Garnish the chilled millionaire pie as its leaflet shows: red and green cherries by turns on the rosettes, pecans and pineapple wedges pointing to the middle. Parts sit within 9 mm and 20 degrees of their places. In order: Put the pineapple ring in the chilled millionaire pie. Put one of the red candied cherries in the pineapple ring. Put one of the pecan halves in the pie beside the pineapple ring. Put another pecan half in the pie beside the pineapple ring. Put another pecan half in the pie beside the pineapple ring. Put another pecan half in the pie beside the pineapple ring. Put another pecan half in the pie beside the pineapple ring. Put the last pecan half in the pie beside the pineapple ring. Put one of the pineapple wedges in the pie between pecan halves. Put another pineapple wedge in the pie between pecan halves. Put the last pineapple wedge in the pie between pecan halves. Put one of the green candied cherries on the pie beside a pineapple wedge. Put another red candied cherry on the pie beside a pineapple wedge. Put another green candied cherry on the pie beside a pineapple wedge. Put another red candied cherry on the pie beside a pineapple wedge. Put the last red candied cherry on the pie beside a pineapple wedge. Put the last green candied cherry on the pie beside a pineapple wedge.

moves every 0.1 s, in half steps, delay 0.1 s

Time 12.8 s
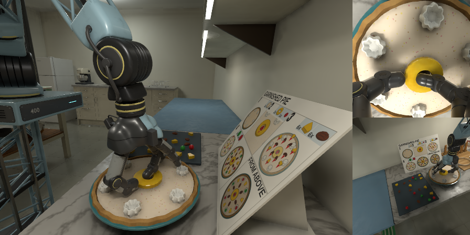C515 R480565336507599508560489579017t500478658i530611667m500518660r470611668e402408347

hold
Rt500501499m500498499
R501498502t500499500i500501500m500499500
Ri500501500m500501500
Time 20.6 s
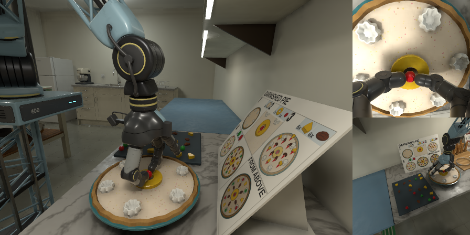C515 R484564341503600508538491592013t500479658i530618663m500516660r470618663e404409347

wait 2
Rt500501500m500499500
R500498500
Rt500499500m500501500
R500496500
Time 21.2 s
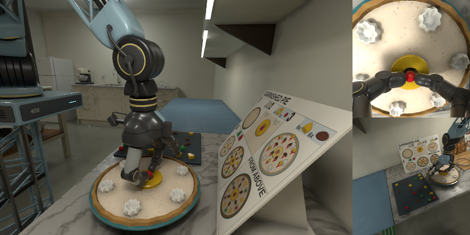C515 R484563341503600508538491592013t500479658i530618663m500516660r470618663e404409347

R500488500t500498500m500501500
R497478504t500498500m500501500
R493472520t500496500i500502498m500505500r500502498
R486472540500498500500i500504496m500506500r500504496
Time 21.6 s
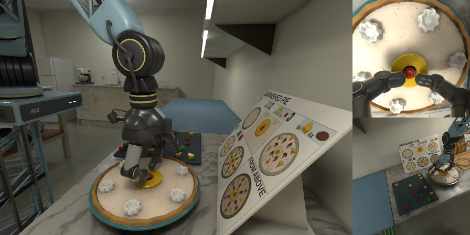C515 R483560341503600508538491592017t500477658i530618663m500517660r470618663e402407349

R479476565500494500500t500498500i500505496r500505496
R472484585500492500500i500505496r500505496
R468490598500492500500
R467492604503492501500
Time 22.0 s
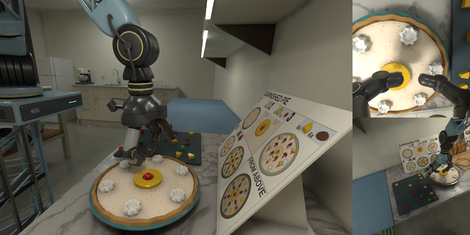C515 R479556356503600508534492594024t500475658i530624658m500523660r470624658e399400358

R467496605503492501500
R467500604501492502500
R467504605500490500500
R465506605502490499500
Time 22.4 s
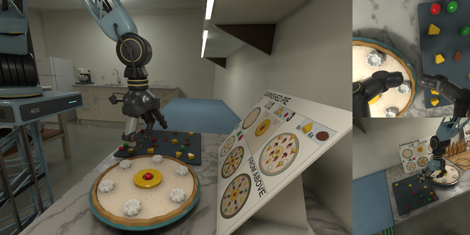C515 R472555378503600508528491596025t500474658i530624657m500523660r470624657e398395368

R467510604503492501500
R467514604503492501500
R467520604503492501500
R466522599502492499500
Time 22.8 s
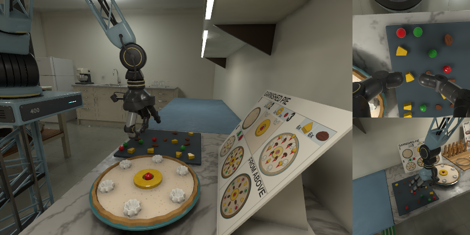C515 R464558401502600509522491597025t500474658i530624657m500523660r470624657e401393378

R471528587500492500500
R476532575501492502500
R483530555503494501500
R489526534
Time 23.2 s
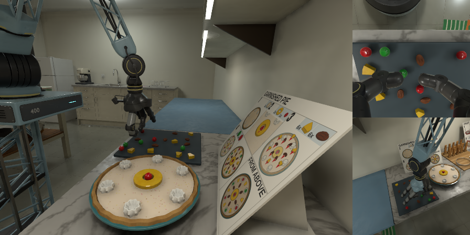C515 R458564419501600510517490598025t500474658i530624657m500523660r470624657e407395387

R493514516
hold
hold
hold
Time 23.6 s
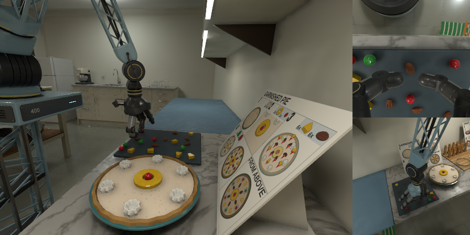C515 R457567422502599510516490598025t500474658i530624657m500523660r470624657e409396388

R500506500500502500500
R498514501500504500500
R496520500500504500500
R497524499
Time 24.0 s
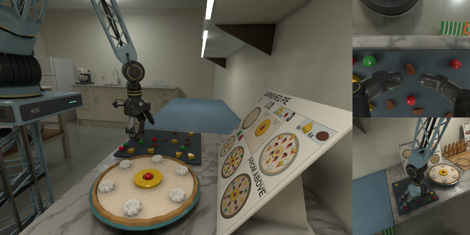C515 R457569422502599510518490598025t500474658i530624657m500523660r470624657e411397389

R500522500
R502516499
R500508500
hold
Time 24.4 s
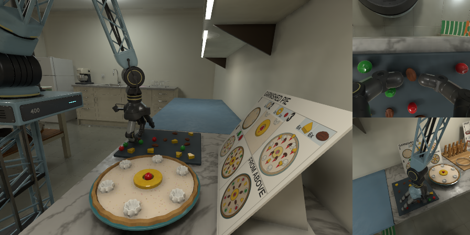C515 R457573422502599510518490598025t500474658i530624657m500523660r470624657e414399390

hold
hold
Rt500505500m500496500
Rt500506500m500495500
Rm500495500
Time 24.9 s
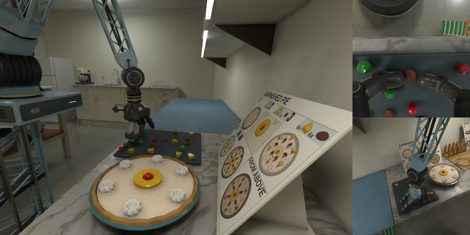C515 R457573422502599510518490598021t500476658i530624657m500521660r470624657e414399390

Rt500504500m500495500
Rt500503500m500495500
Rt500503500m500495500
Rt500504500m500495500
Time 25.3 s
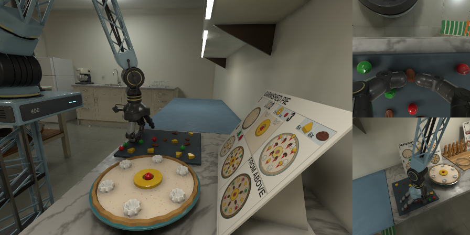C515 R457573422502599510518490598010t500481658i530624657m500515660r470624657e414399390

Rt500500499m500498498
Ri500496503r500496503
Ri500495504r500495504
Ri500494505m500498499r500494505
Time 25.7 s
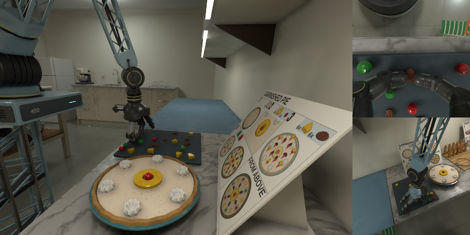C515 R457573422502599510518490598010t500481658i530622659m500515660r470622659e414399390

Ri500496504r500496504
R500494500
R500484500
R502468492500502500500t500501500i500501499r500501499
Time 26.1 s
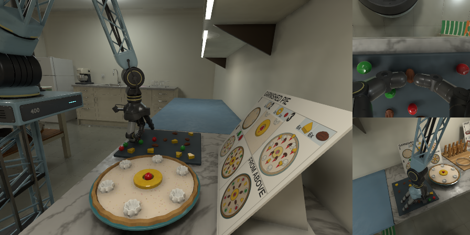C515 R457572422502599510518490598010t500480658i530618663m500514660r470618663e413398390

R504456479500506500500
R509450458500512500500
R515452432500520500500
R519458411500524500500
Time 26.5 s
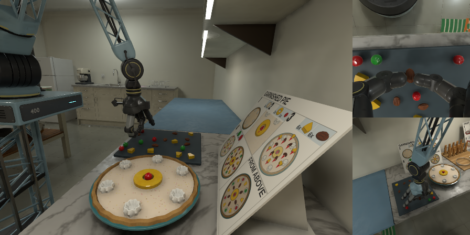C515 R458563415503599510524490596010t500480658i530616664m500514660r470616664e403393385

R521468399500526500500
R523478393501528502500
R523486391500528500500
R522492389500526500500
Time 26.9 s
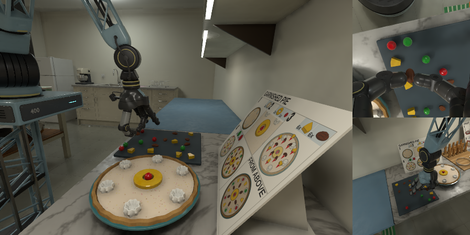C515 R463556391505599510545489589010t500480658i530616665m500514660r470616665e396392375

R523496391500526500500
R523502391498528501500
R523508391498528501500
R522512396497526499500
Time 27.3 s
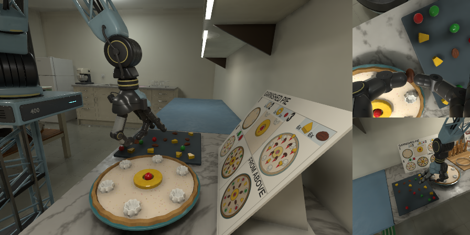C515 R468556370506599509560489579010t500480658i530616665m500514660r470616665e396394366

R518518405497522499500
R516520427499518498500
R511522450500512500500
R507516471497508499500
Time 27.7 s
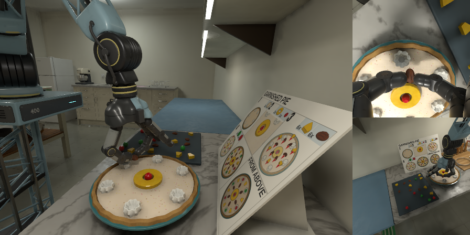C515 R472560352507599508571489569010t500480658i530616665m500514660r470616665e398399358

R502508487497504499500
hold
hold
hold
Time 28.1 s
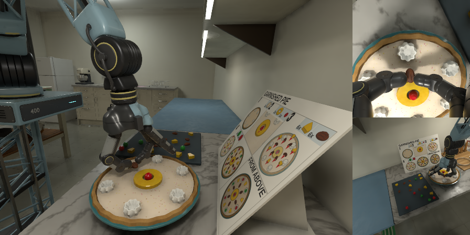C515 R472562349508599507573490567010t500480658i530616665m500514660r470616665e399400358

R499508503
R497518504
R499520503
R500514500
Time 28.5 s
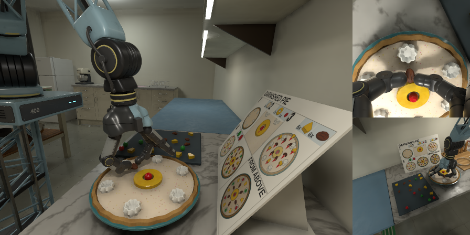C515 R472564350508599507573490568010t500480658i530616665m500514660r470616665e401401358

R499508498
hold
hold
hold
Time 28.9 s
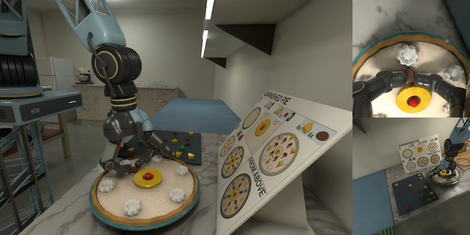C515 R472566350508599507573490568010t500480658i530616665m500514660r470616665e401402357

R498498501i500502499m500499500r500502499
Rt500500501i500501500m500499500r500501500
R500498500t500499500m500501500
R500496500
R500488500t500497500i500501499m500504500r500501499
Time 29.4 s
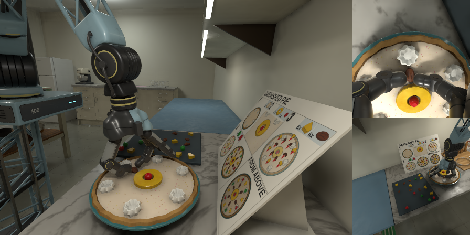C515 R472565350508599507573490568012t500480658i530616664m500515660r470616665e401401358

R500478504t500494500i500505496m500507500r500505496
R507472521500498500500i500506495m500507500r500506495
R515470542500494500500t500497499m500505500
R520476569500492500500i500505495m500503500r500505495
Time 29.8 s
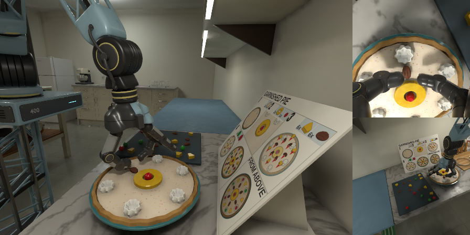C515 R473560354508599507572490569023t500475658i530621661m500522660r470621661e399398361

R524482587500490500500
R528488599500488500500i500504496r500504496
R531490604501488502500i500503497r500503497
R530494607501488502500i500503497r500503497
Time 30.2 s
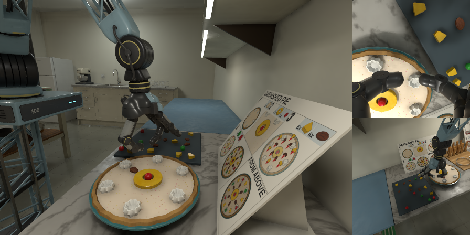C515 R480557377507600507565490575025t500475657i530620661m500523660r470620661e403397371

R533498608500488500500
R533500608502488499500i500503497r500503497
R532502606502488499500i500503497r500506494
R532504606500488500500i500503497
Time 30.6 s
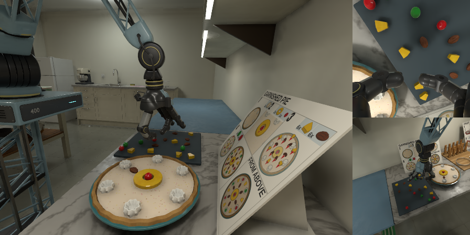C515 R486557397506599508559490580025t500475657i530617663m500523660r470618663e409398380

R530506607500488500500i500504497
R530510607502488499500i500505496
R531512604502488499500
R532516606502488499500i500505496
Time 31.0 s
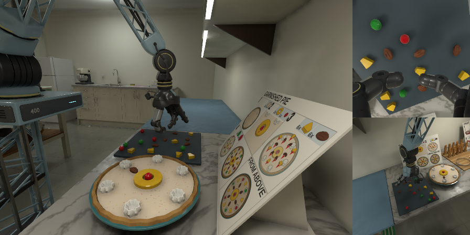C515 R492559419505599509552490585025t500475657i530620661m500523660r470619662e418401390

R531522604500488500500i500505496
R527526593499488498500
R523528577501490497500
R516526557502494499500
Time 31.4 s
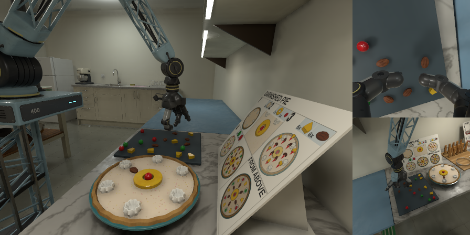C515 R498564440504600509545490589025t500475657i530624657m500523660r470619662e427408400

R512522537502496499500
R505514518
R501504506
R500498500
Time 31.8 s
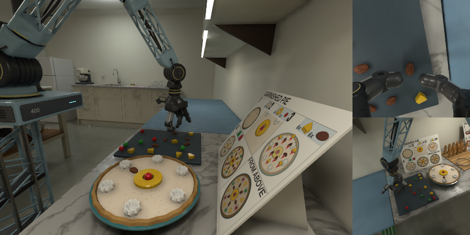C515 R500567445504599509543490590025t500475657i530625657m500523660r470619662e430410403

hold
hold
hold
R499514498500498500500
R497528499
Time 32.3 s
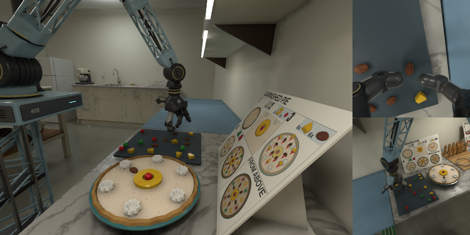C515 R500568445505599509543489590025t500475657i530625657m500523660r470619662e430411403

R498532501500498500500
R498522501
R500510500
hold
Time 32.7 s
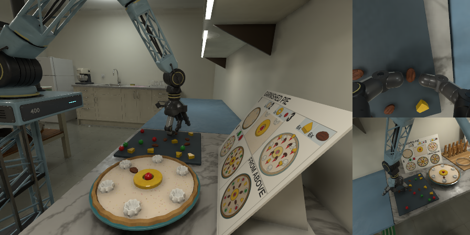C515 R499573445504599510542490590025t500475657i530625657m500523660r470619662e433413403

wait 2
R499500498t500503500m500497500
Rt500505500m500495500
Rm500495500
Rt500504501m500495500
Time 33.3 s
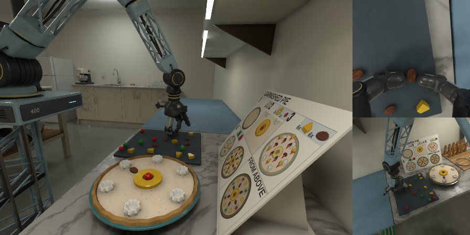C515 R499573445505599510542489590017t500478657i530625657m500519660r470619662e433413403

Rm500495500
Rt500503500m500495500
Rt500504500m500495500
Rt500501500m500498500
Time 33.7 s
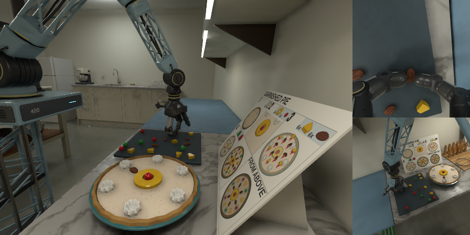C515 R499573445505599509542489590010t500481659i530625657m500515661r470619662e433413403

Rt500500499i500498502m500498498r500505496
Ri500495504r500503497
Rr500501499
hold
R500494500i500496503
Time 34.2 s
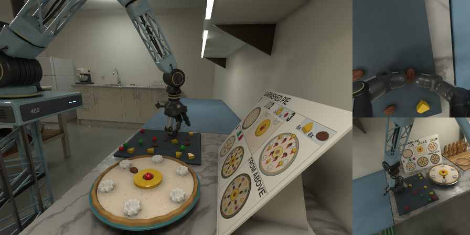C515 R499573445505599509542489590010t500480658i530620661m500514660r470618663e433413403

R500484500
R498470492500502500500
R496460477500508500500
R492458454500516500500
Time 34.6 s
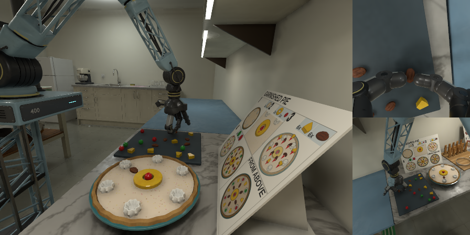C515 R499569443505599509543489590010t500480658i530617663m500514660r470617663e429410402

R489460428500524500500t500501500i500499501m500498500r500502498
R486464409500528500500
R484470399501530502500
R482476395501532502500
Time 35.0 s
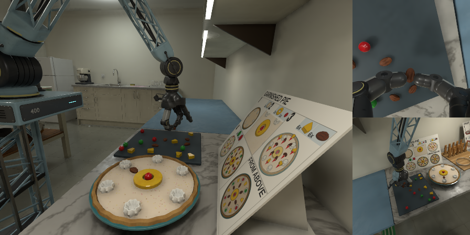C515 R497560428507599508558489581010t500480658i530616664m500514660r470615665e420403395

R482482391498534501500t500502499
R482486391498534501500
R483490392500532500500
R484492390500532500500
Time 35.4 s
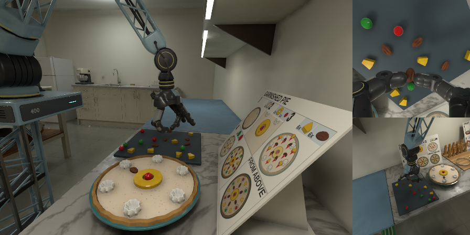C515 R493557402509599507578489562010t500480658i530616664m500514660r470615666e413399387

R484492390498532501500
R483494392498534501500
R482498391498534501500
R482500391500532500500
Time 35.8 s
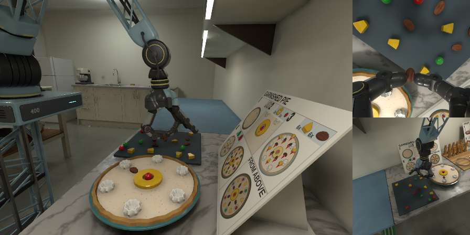C515 R490555381510599504589489543010t500480658i530616664m500514660r470615666e409397381

R482502391500532500500
R482502391498532501500
R484504390498532501500
R485508391500534500500
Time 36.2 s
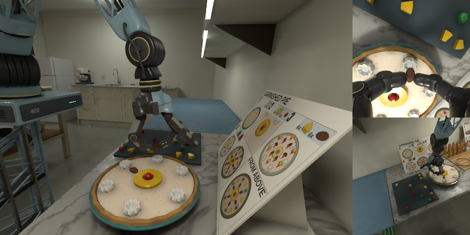C515 R486556358510599502597490521010t500480658i530616664m500514660r470615666e407398373

R483512392500534500500
R484514399497530499500
R487516411497526499500
R488516426500522500500
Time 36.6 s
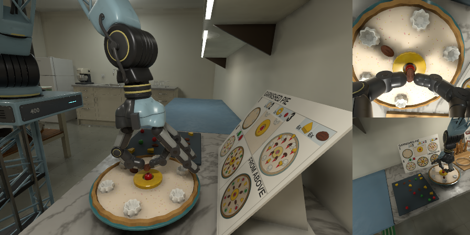C515 R483558336510599500599490498010t500480658i530616664m500514660r470615666e407402366

R490516446500516500500
R493512467
R499506489497504499500
hold
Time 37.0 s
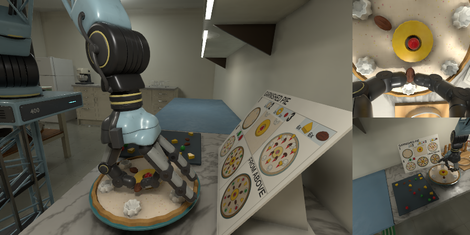C515 R481561326510599499599490488010t500480658i530616664m500514660r470615666e408404362

R501500502
hold
hold
R502510499
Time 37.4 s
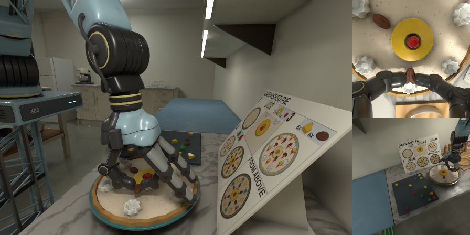C515 R481561326510599498599489487010t500480658i530616664m500514660r470615666e409404362

R503520496
R501522497
R500514500
R498506501
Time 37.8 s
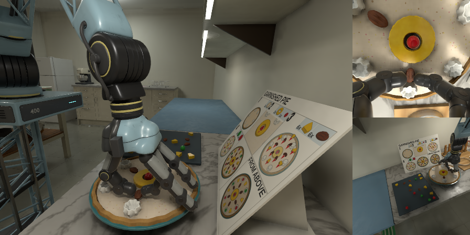C515 R481565325510599498599490487010t500480658i530616664m500514660r470615666e411406361

R500502500
hold
hold
R500498500m500498499r500504497
Rt500501500m500499500r500501499
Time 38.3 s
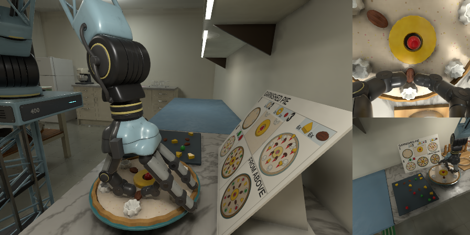C515 R481565325510599498599489487010t500480658i530616664m500514660r470615665e411406361

R500498500t500499500m500501500r500499500
R500496500r500499501
R500488500t500498500m500502500r500497502
R500480504t500496500i500504497m500506500r500504497
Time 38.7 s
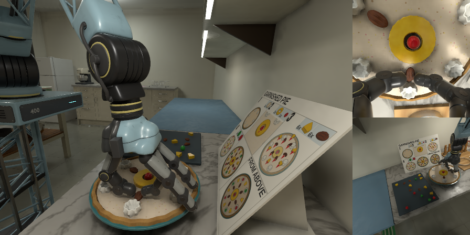C515 R481564325510599498599489487012t500479658i530616664m500515660r470615665e410405361

R506472519500498500500t500494500i500506495m500508500r500506495
R513470539t500496500i500507494r500506495
R519474563500496500500r500505496e494484531
R527480581500496500500i500503497r500505496
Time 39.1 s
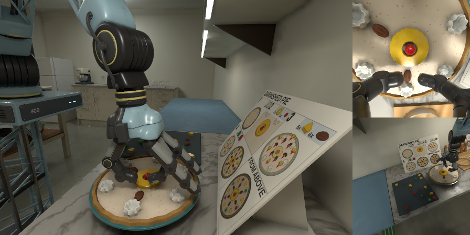C515 R485558335511599498599489490024t500475658i530623658m500523660r470617664e408402366

R531486595501494502500
R532490601501494502500i500501499r500505496
R533494603500494500500r500505496
R534494602500494500500
